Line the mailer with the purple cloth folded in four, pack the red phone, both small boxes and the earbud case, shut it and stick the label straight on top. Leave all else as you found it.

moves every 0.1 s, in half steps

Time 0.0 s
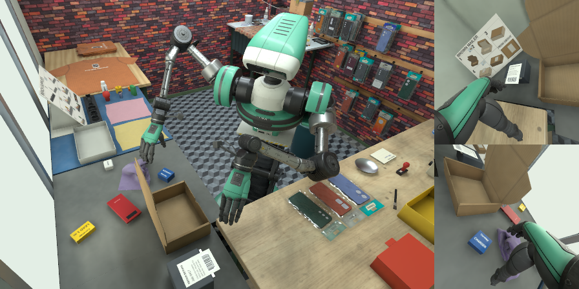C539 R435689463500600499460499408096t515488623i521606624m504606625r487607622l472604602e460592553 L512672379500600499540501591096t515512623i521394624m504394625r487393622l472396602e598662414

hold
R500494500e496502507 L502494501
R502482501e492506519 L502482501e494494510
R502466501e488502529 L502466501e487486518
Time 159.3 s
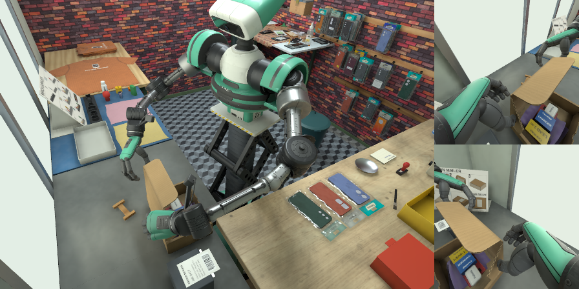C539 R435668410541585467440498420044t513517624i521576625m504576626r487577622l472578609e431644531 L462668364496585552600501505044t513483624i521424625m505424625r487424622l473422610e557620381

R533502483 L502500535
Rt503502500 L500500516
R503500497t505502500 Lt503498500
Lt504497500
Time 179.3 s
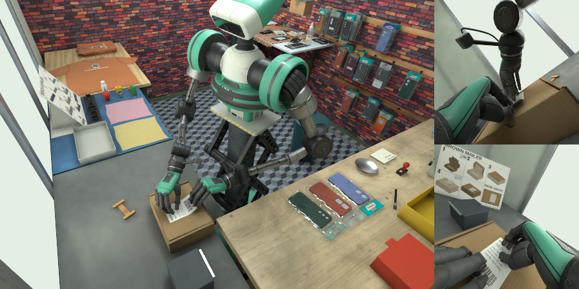C539 R462697392515591462442477422013t516533624i521561625m504561625r487562621l473564609e463666515 L478695405432564464557577530000t515463625i521450625m505449625r487452622l473451609e604661447

L500490500t500502500i500498501m500497500r500498500l500497500
L503490500t500502500i500493502m500497500r500497500l500496500
Rt498497501 L504492501t501505499i500489501m500494500r500492500l500494500
Rr500502501 L512494505t500510499i500484500m500488500r500488500l500487500
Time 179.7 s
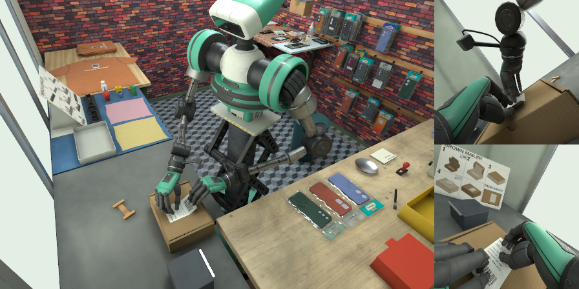C539 R462697392515591462442477422013t516533624i521561625m504561625r487561621l473564609e463666515 L478693405432564464557577530007t515467625i520446627m505445625r487448622l473447609e604661449

L519494511t500512498i500486499m500488500r500484501l500485500
Rt496498500 L525496513t500511499i500491500m500491501r500489500
L524496515l500493500
Rt494499500r500499499 L515500507t500498501i501499500
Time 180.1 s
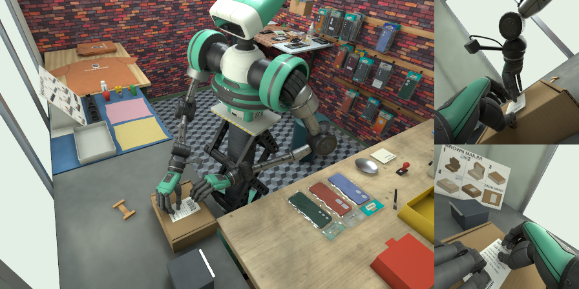C539 R463697392515591462443477421014t518532625i521561625m504561625r487563622l473564609e464666515 L482693407432564464557577530031t515479624i520433626m505433625r487433622l473432609e608658448

Rt493499500 Lt500495501
hold
Rt492499500 L498500499t500496500m499500500
hold
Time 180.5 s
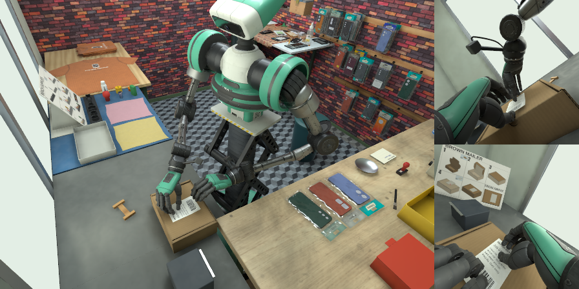C539 R463697392515591462442477421014t517532625i521561625m504561625r487562621l473564609e464666515 L483693408432564464557577530027t515474625i521433626m504433625r487433622l473431609e609657448

R495510503 L506498500t500503500i500496500m500496500r500496500l500496500
R495494503t491498500 L527492505t500509500i500491500m500490500r500490500l500490500
R505480507e493498505 L550482503t500514500i500486500m500486500r500489500l500489500
R536474517e505504512 L566470480t500514500i500487500m500486500r500488500l500489500
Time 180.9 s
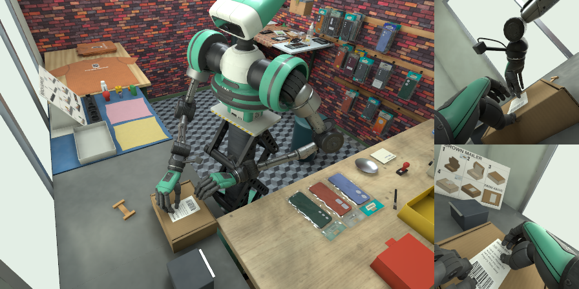C539 R463695393515592463442478422015t510531625i521561625m504561625r487562621l473564609e463666515 L489691408433564464557576531042t515481625i521424626m504424626r487425622l473422610e614653447

R563482527t503501500e523512519 L576458457r500491500
R572498532t506501500e533516526 L580454445m500496500l500495500
R561514527e530514523 L568458450l500497500
R534528516 L537474471
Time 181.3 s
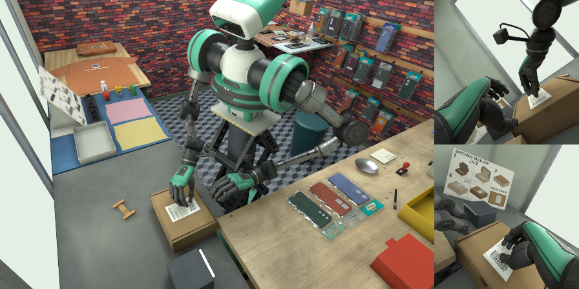C539 R476694399515592463442477422014t514532625i521561625m504561625r487562621l473564609e469669520 L504683398432565465557576531060t515491625i521416626m504416626r487416622l473414610e626635435

R510530506 L512492489
R500518503 L500500497
R499510502
hold
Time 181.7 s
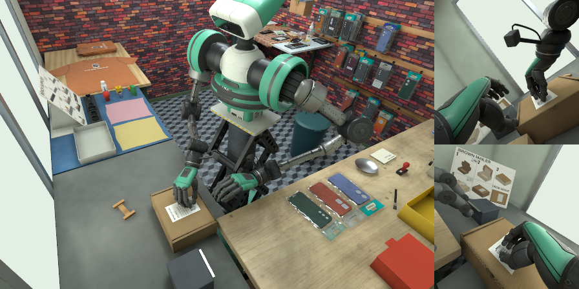C539 R478697399515591462442477422012t516534624i521561625m504561625r488562621l473564609e470669521 L506681397433565464557576531060t515491625i521416626m504416626r487416622l473413610e627633435

hold
hold
Rt499497501
L497500497
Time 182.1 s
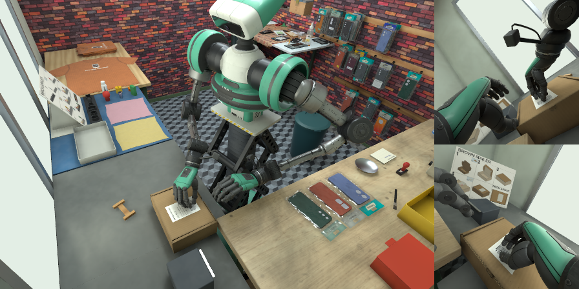C539 R478697399515591462442477422012t515534624i521561625m504561625r487562621l473564609e470669521 L506682397433565464557576531060t515491625i521416626m504416626r487416622l473413610e627633435

Rr500499501 L498502496
Rt499496501
hold
Rt499496500
hold
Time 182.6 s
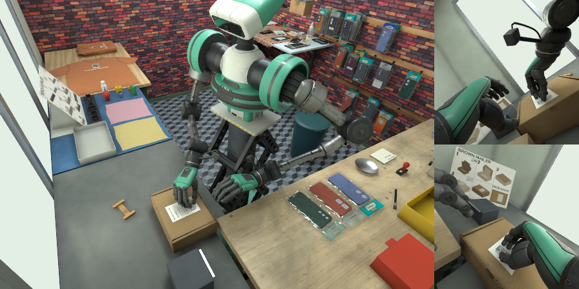C539 R478697399514591462442477422013t515533624i521561625m504561625r488561622l473564609e470669521 L506682397433565464557576531060t515491625i521416626m504416626r487416622l473413610e627633434

R499490502t499496500
R497466503t499495501i500501500m500502500r500502500l500501500
R486448520503500497500t499491501i500507500m500507500r500507499l500507500
R474446543507500495500t500489500i500512500m500513500r500512499l500510500
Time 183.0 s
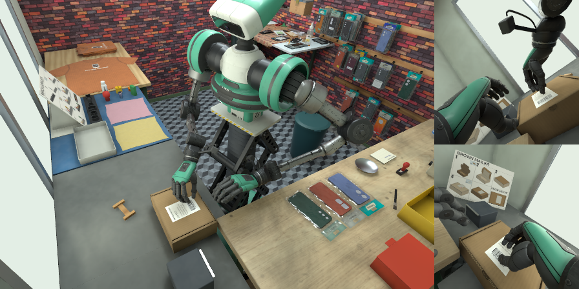C539 R476690402516592464442479421024t514526625i521565625m504565625r488565621l473568609e469669521 L506682396433565464557576531060t515491625i521416626m504416626r487416622l473413610e627633434

R463450563508500494500t501486500i500516500m500514500r500517500l500513500
R456452570509500492500t501485500i500517500m500515500l500515500e455490544
R455452575512500492500m500512500r500512500
R457454573512498492500
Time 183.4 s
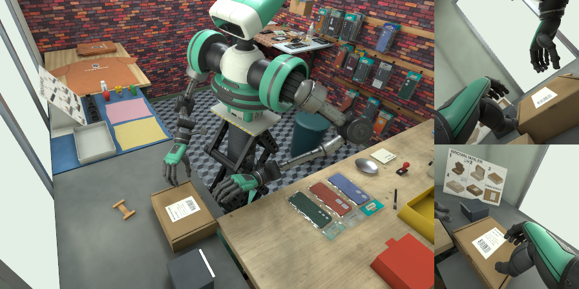C539 R468680417520593470441487420058t515510625i521583626m504583626r488582622l473584610e461667530 L505682397433565464557576531060t515491625i521416626m504416626r487416622l473413610e627633434

R469466552508498494500l500504500
hold
R496496505503500500500
R500500500
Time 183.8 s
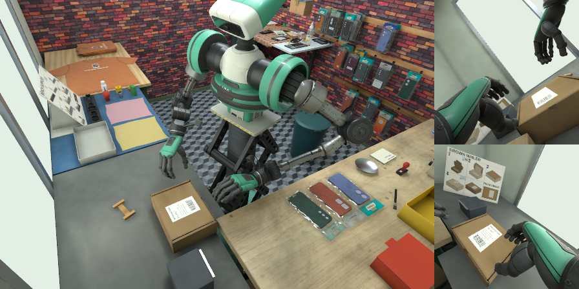C539 R465676423522594473441491420060t515509625i521584625m504584625r487585621l473587610e457666535 L506682397433565464557576531060t515491625i521416626m504416626r487416622l473413610e627633435

hold
hold
hold
hold
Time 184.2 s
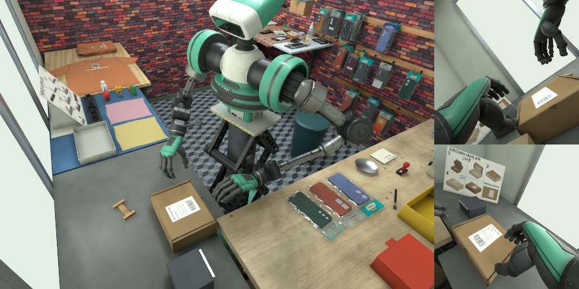C539 R465677423522594473441491420060t515509625i521584625m504584625r487585621l473587610e457666534 L506682397433565464557576531060t515491625i521416626m504416626r487416622l473413610e627633435

hold
hold
hold
hold
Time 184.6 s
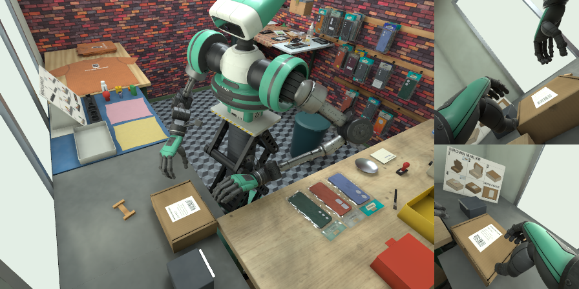C539 R465677422522594473441491420060t515509625i521584625m504584625r487585621l473587610e457666534 L506682397433565464557576531060t515491625i521416626m504416626r487416622l473413610e627633435

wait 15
L500498500
done
